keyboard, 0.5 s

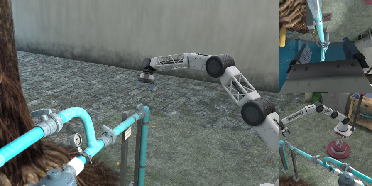R 78 720 2085, -17 79 -58, 97 4 -23, 94. Camera 1742, 2 34 94, 100 -6 0

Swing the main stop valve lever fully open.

> d2 r5 s2
